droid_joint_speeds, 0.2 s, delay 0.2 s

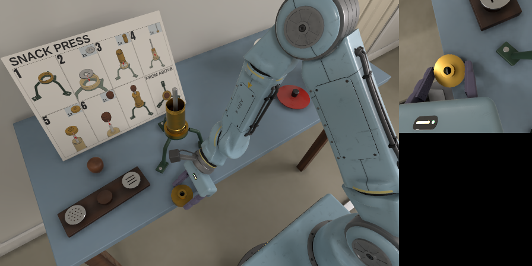R joints 0 44 17 134 100 40 -11, 433 226 17, 11 72 -68, 99 -14 1, 59. Torso joints 482. Camera 171 380 678, 46 -37 -81, -58 -82 5

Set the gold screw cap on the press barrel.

[0.04, -0.01, 0.04, 0.00, 0.01, -0.03, 0.01, 0.31, 0.003]
